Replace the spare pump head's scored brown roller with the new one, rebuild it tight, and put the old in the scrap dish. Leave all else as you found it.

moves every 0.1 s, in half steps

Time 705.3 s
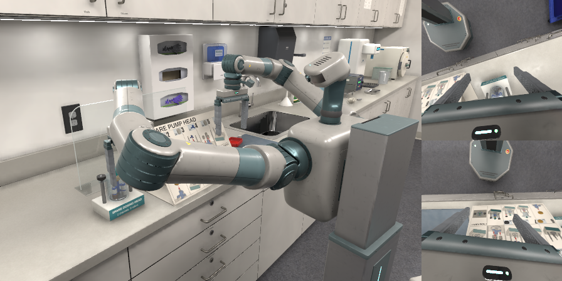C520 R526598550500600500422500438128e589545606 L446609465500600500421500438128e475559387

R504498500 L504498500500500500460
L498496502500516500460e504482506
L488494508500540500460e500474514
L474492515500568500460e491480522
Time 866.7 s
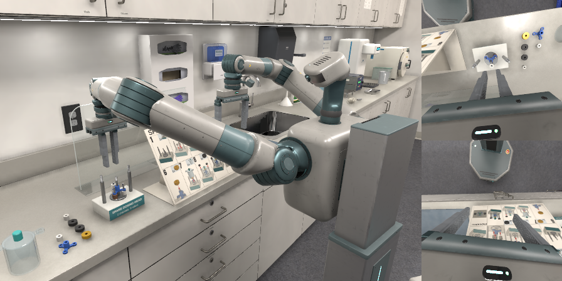C520 R526598550500600500422500438128e589545606 L417613499500600500434500425026e463540427

hold
L502520498500498498500
L502544498
L502574498
L502590498
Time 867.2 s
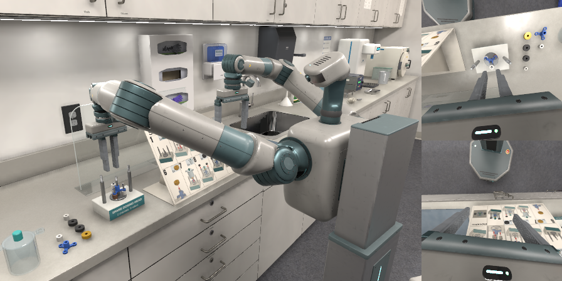C520 R526598550500600500422500438128e589545606 L417618499501600500435500424026e461542427

L502590498
L504580500
L504558500
L504540500
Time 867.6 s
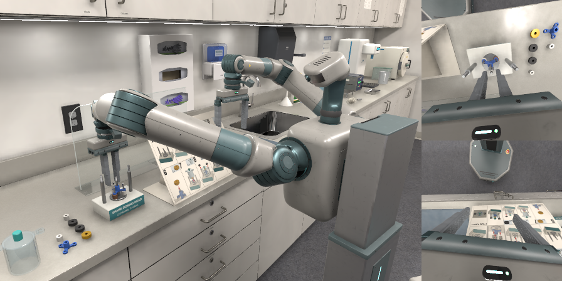C520 R526598550500600500422500438128e589545606 L417632499501600500435500424026e459547427

hold
L504508500502500500485
hold
hold
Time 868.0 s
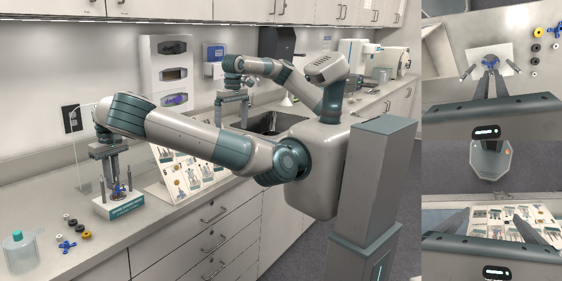C520 R526598550500600500422500438128e589545606 L417634499501600500435501424017e458548426

hold
hold
L504498498500500500490
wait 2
L504470500
L502440500
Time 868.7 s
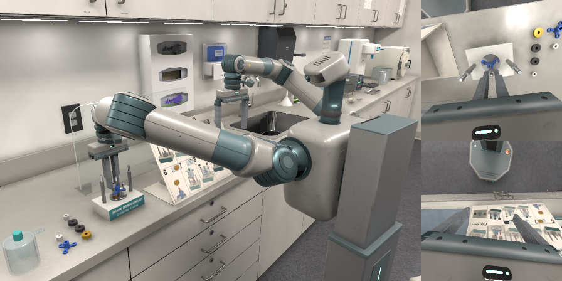C520 R526598550500600500422500438128e589545606 L417634498501600501435501424017e458548426

L504408500
L504392500
L504386500
L502386498
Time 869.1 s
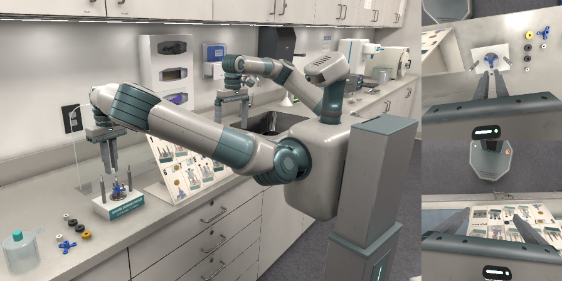C520 R526598550500600500422500438128e589545606 L417617498501600501435501424017e461543426

L496390492
L485402480
L463444455
L440494428
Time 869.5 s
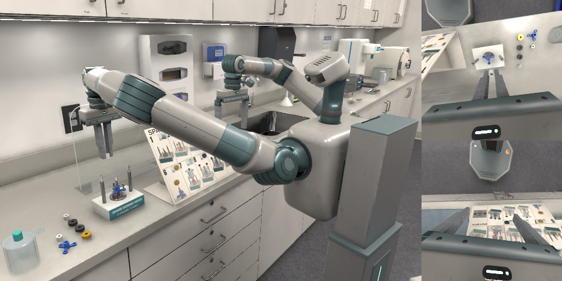C520 R527598550500600500422500438128e589545606 L413604495501600501435501424017e464538426

L419540406
L407566392
L403578389498502502500
L403580387
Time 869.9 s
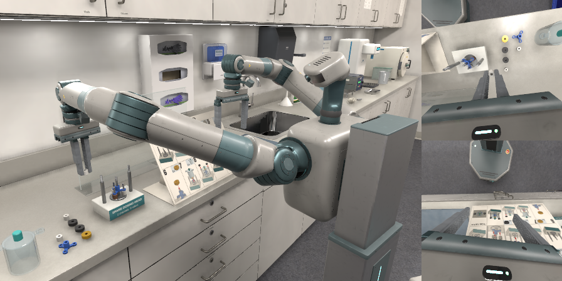C520 R526598550500600500422500438128e589545606 L399614479502600501434502425017e461546421

L403582387
L405582389
L415590400
L432600418
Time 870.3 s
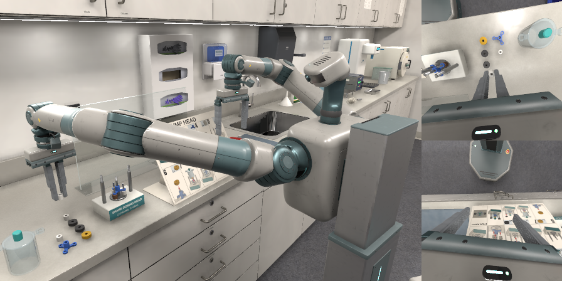C520 R526598550500600500422500438128e589545606 L384627462502600501434502425017e457556418

L455610445
L475612469
L492604486
L500588494
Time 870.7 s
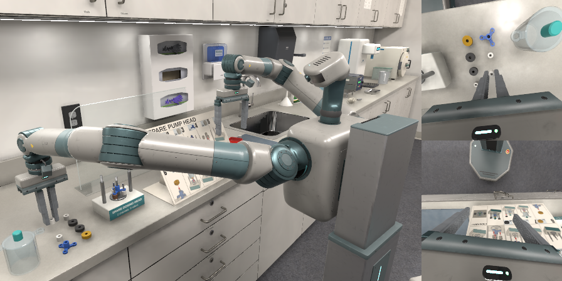C520 R526598550500600500422500438128e589545606 L379645457501600500434500425017e454564418

L502564498
L504544500
L504524500
hold
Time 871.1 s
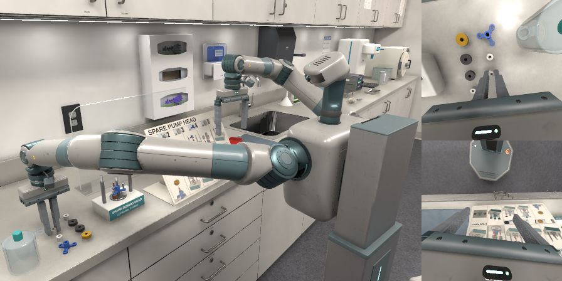C520 R526598550500600500422500438128e589545606 L379653457501600500434500425017e453568418

hold
hold
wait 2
L504498500500500500512
hold
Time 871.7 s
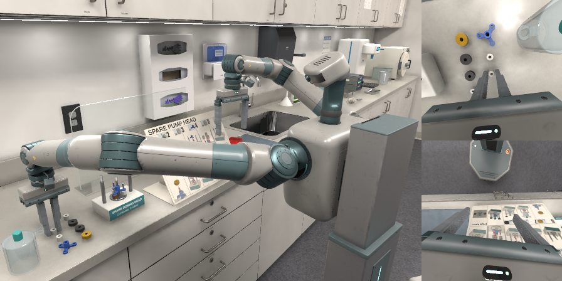C520 R526598550500600500422500438128e589545606 L379653457501600500434500425029e453568418

hold
hold
L504480500
L504454500
L504424500
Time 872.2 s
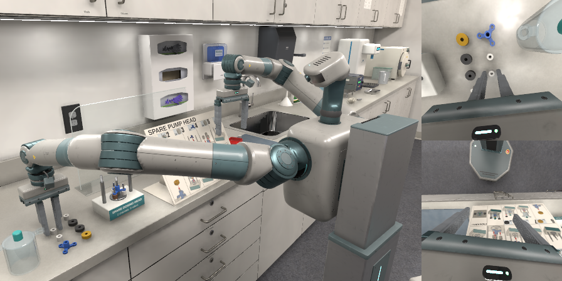C520 R526598550500600500422500438128e589545606 L379652457501600500434500425029e454567418

L504400500
L512390506500506500496
L524388515500514500500
L547394535500528500500
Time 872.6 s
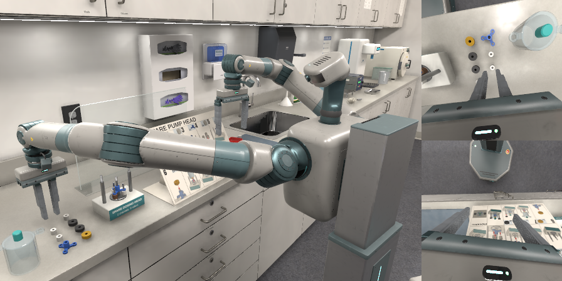C520 R526598550500600500422500438128e589545606 L380636458500600501432501426025e455562417

L572402556500546500500
L592410574500562500500e520452493
L604416585500572500500e520452497
L610420589500576498500e518454506
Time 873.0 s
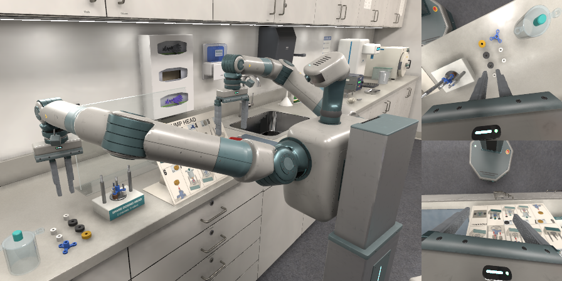C520 R526598550500600500422500438128e589545606 L390623466500600500417500444025e459555415

L613422593500576498500
L613422593500578498500
L613422593500578498500
L606442587500572498500
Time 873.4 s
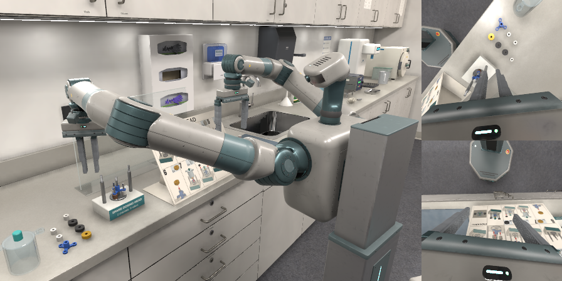C520 R526598550500600500422500438128e589545606 L406611480500600500402500482025e462548416

L594478576500562498500
L572516556500546498500
L543544533500528498500
L520546515
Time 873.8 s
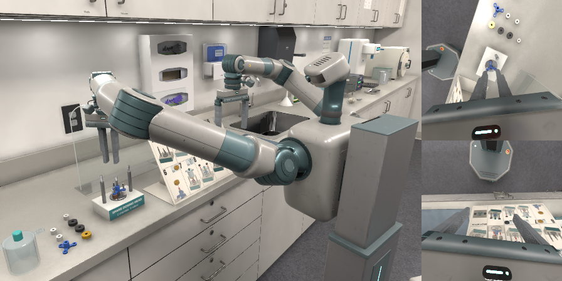C520 R526598550500600500422500438128e589545605 L420608492500600499401500516025e462545419

hold
hold
hold
hold
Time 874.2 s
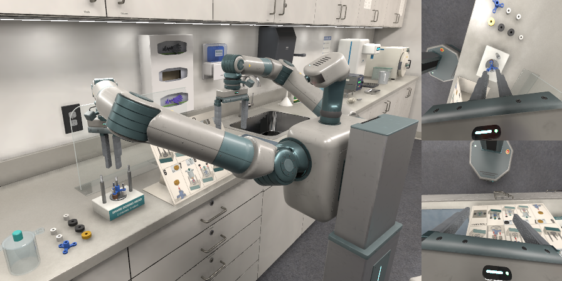C520 R526598550500600500422500438128e589545606 L421612493501600499402501518025e462546419

L504498500
hold
L502510498
L502532498502502502500
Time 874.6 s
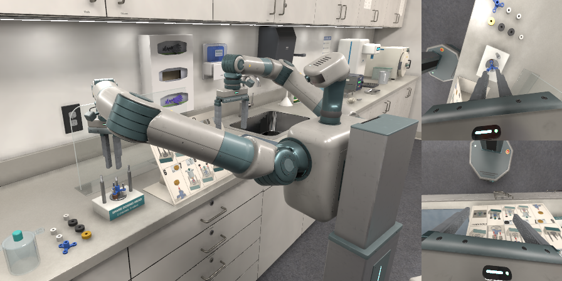C520 R526598550500600500422500438128e589545605 L421613493501600500402501518025e462546419

L502558498
L504582498
L504590498
L504586498
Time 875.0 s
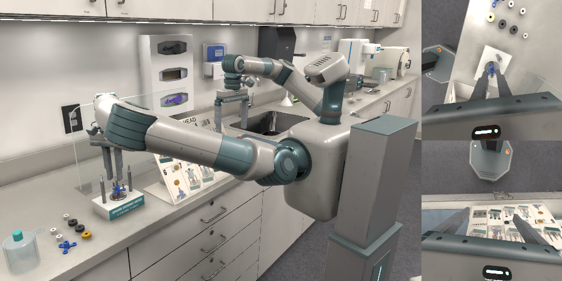C520 R526598550500600500422500438128e589545606 L421626493500600500402500519025e460551417

L504568500
L504550500
L504530500
hold
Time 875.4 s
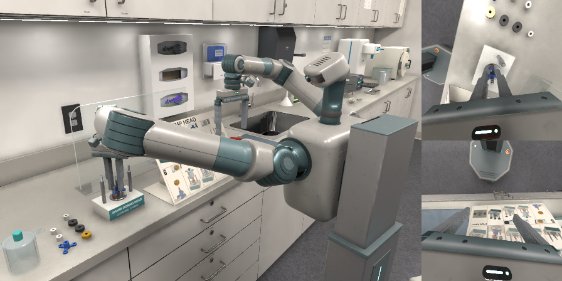C520 R526598550500600500422500438128e589545606 L421634493500600500402500519025e458555417

L502504500500500500485
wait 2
L504496500500500500494
hold
L504496498500500500494
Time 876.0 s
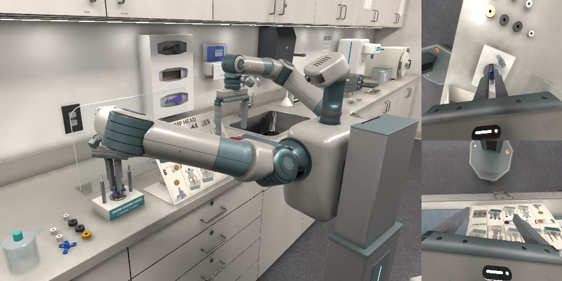C520 R526598550500600500422500438128e589545606 L421634493500600500402500519014e458555417

hold
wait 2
L502468500
L502436500
L502406502
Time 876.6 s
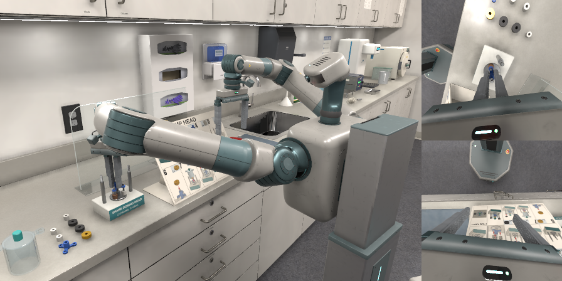C520 R526598550500600500422500438128e589545606 L421629493500600500402500519014e459554417

L504392500
L504386500
L502384498
L496388494500498500500
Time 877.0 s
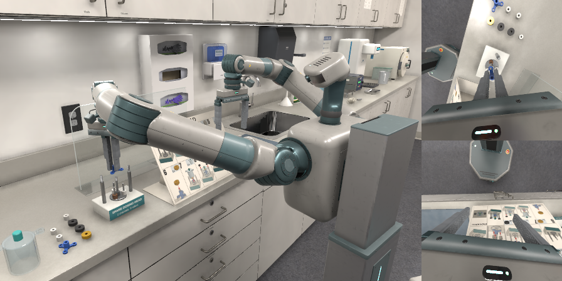C520 R526598550500600500422500438128e589545606 L421614493500600500402500519014e462547418

L484398488500492500500
L453440469500472500500
L423488452500450500500
L396536433498432502500
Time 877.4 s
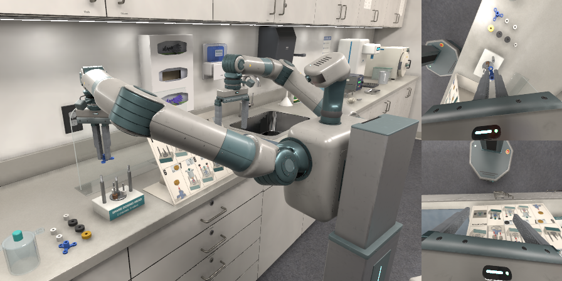C520 R527598550500600500422500438128e589545605 L415603489501600501400501508014e463543419

L380564423498422502500
L374576419498420502500
L372580419498420502500
L372582419498420502500
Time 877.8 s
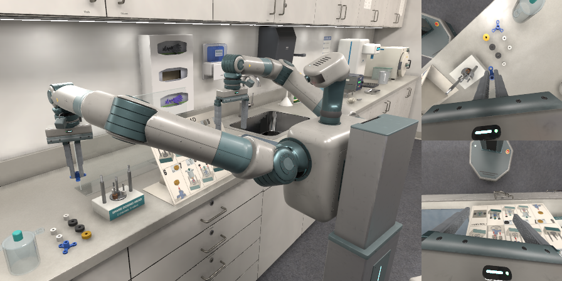C520 R526598550500600500422500438128e589545606 L393615476502600500408502461014e459549421

L372584421498422504500
L384590427498428504500
L402600439498438504500
L435610458498458504500
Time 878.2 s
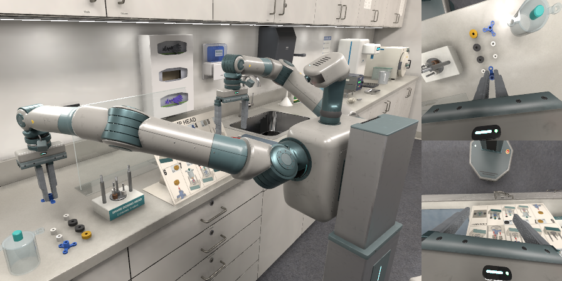C520 R526598550500600500422500438128e589545606 L377628466502600500426501432014e454557430

L463616475
L486606488
L498592494
L502568498
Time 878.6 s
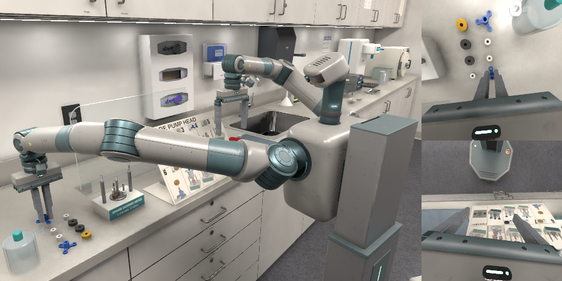C520 R526598550500600500422500438128e589545606 L372647463500600499433500425014e450565432

L504548500
hold
L504510500
hold
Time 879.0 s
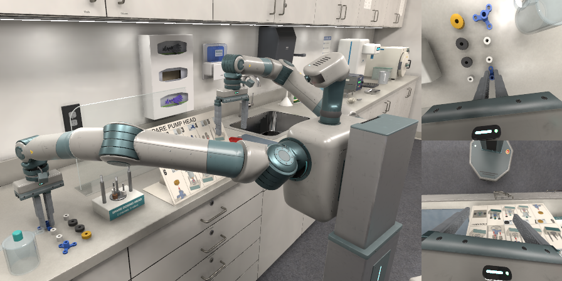C520 R526598550500600500422500438128e589545606 L372651463500600500433500425014e450568432

hold
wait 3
L506496498
hold
hold
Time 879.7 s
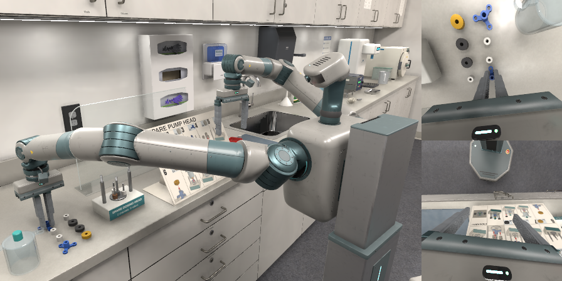C520 R526598550500600500422500438128e589545606 L372651463500600500433500425014e450568431

L504496500
hold
hold
L504496500502500500513
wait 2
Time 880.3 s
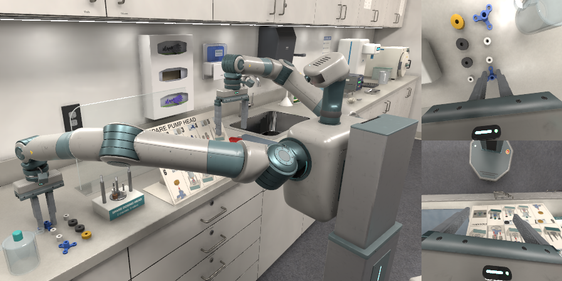C520 R526598550500600500422500438128e589545606 L372651463500600500433500426027e450568431

hold
L504492500
L504466500
L506436500
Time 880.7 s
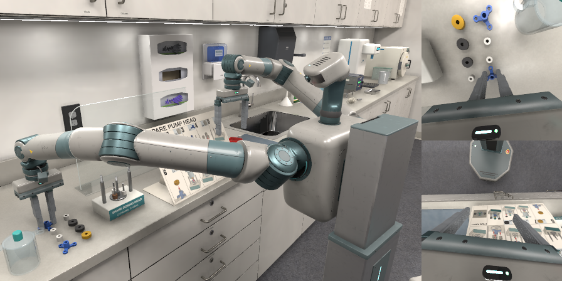C520 R526598550500600500422500438128e589545606 L372649463500600500433501425027e450568431

L510406502
L520390507498502502500
L545386521498520502500
L571390534498542500500
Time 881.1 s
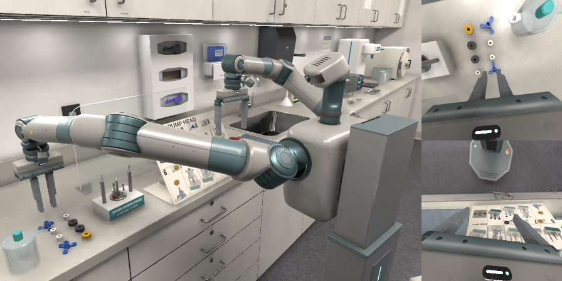C520 R526598550500600500422500438128e589545606 L374636464499600500432500427027e452561429

L599398547500562498500
L620406557500574498500
L632410564500580498500
L638412566500582500500
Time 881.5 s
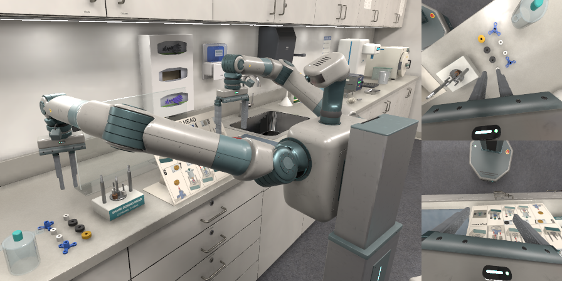C520 R526598550500600500422500438128e589545606 L392619474499600500408499460027e458553420

L640412568500584498500
L638418568500582498500
L628442563500578498500
L614474555500568498500
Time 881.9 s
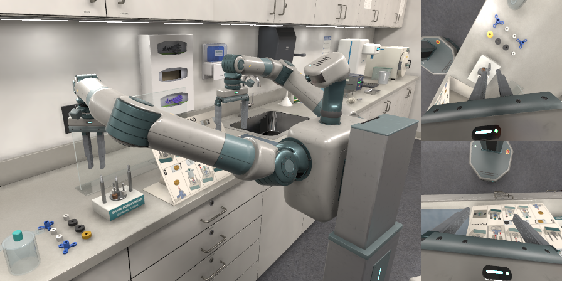C520 R526598550500600500422500438128e589545606 L413607484499600500400498503027e462548415

L581512538500548498500
L549536523
L522536509
hold
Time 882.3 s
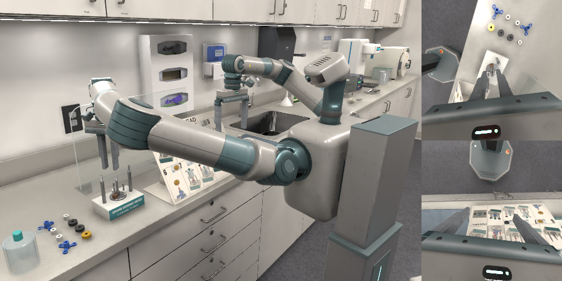C520 R526598550500600500422500438128e589546605 L420612488499600500402499519027e462549414

hold
hold
hold
hold
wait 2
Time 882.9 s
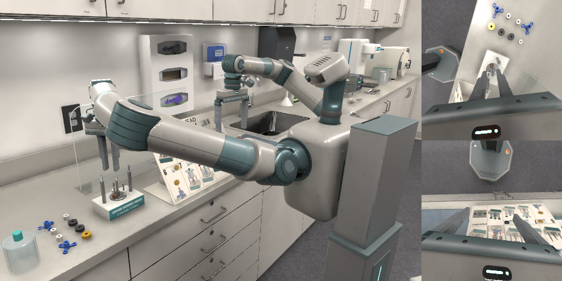C520 R526598550500600500422500438128e589545606 L420612488500600500402500519027e462550414

hold
L502498500
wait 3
L504518500
L504540500498500498500
L504566500
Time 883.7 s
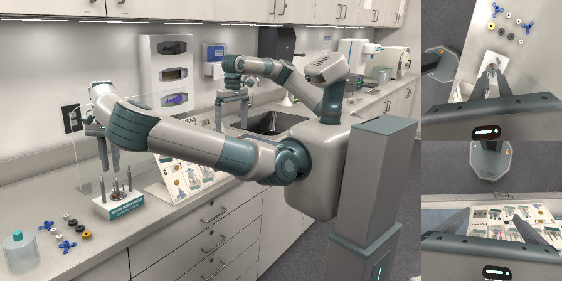C520 R526598550500600500422500438128e589545606 L420615488500600500402500519027e462550414

L504582500
L504592500
L504594500
L504586500
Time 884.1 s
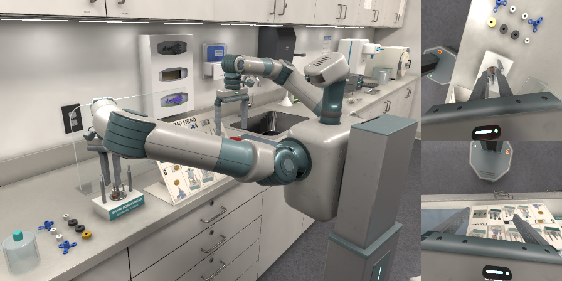C520 R526598550500600500422500438128e589545606 L420627488501600499402501519027e459555414

L504572498
L504550500
L502532500
L502516500
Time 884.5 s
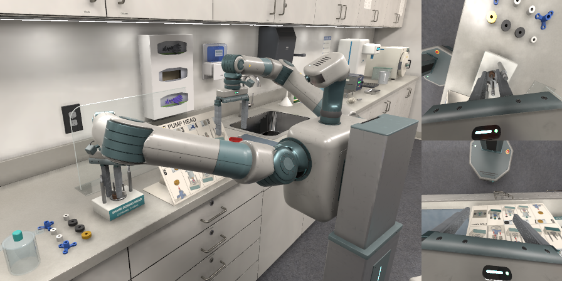C520 R526598550500600500422500438128e589545606 L420639488501600499402501519027e458559414

L504508500500500502484
L504502498
hold
hold
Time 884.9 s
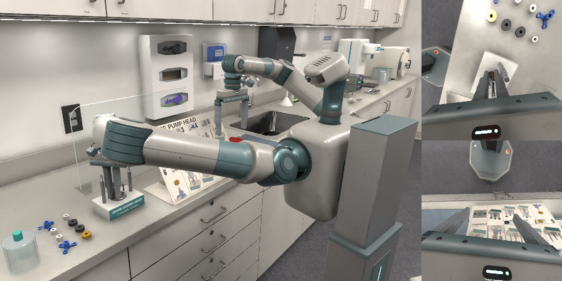C520 R526598550500600500422500438128e589545606 L420640488500600499402500519016e458559413

hold
L502498500500500500493
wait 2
L502468500
L504436500
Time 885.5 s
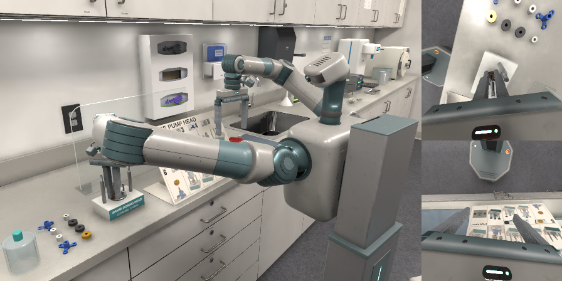C520 R526598550500600500422500438128e589545606 L420638488500600499402500519016e458559413

L504402500
L504384500
L504376500
L504374502
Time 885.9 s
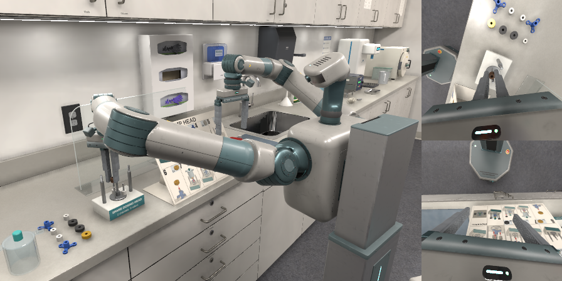C520 R526598550500600500422500438128e589545606 L420621488500600500402500519016e460553413

L506374510500498500500
L511378522500488500500
L517382548500458500500
L526388573500424500500
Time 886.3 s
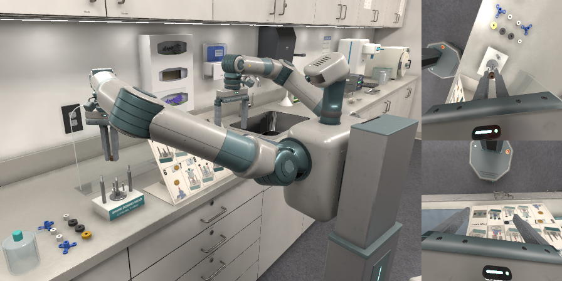C520 R526598550500600500422500438128e589545606 L421602492500600500400500508016e464543418

L533396597500400500500
L537402609500388500500
L537408611500390500500
L535414605502396500500e523442607
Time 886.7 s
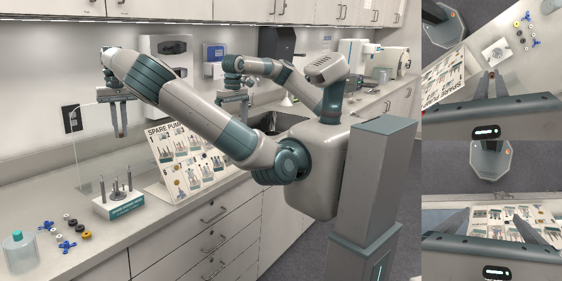C520 R526598550500600500422500438128e589545606 L426587509500600499413500451016e469527434

L530430589502412500500e508470588
L526444569502432500500e498492566
L517466544500456500500e495500544
hold
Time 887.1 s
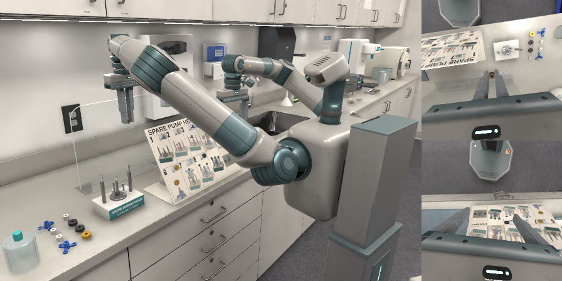C520 R526598550500600500422500438128e588545605 L429579519501600500436500423016e471523445

hold
hold
hold
hold
B500498500
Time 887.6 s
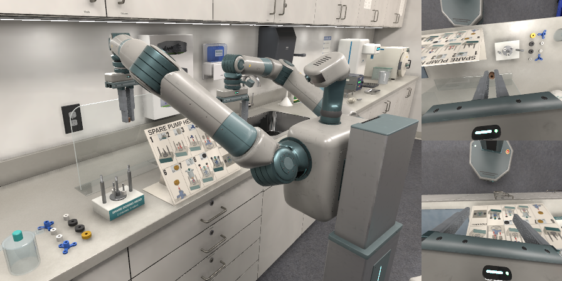C520 R526598550500600500422500438128e589545605 L430579520500600500437500422016e470523446

B501494500
B503487499
B505480499
B507472498
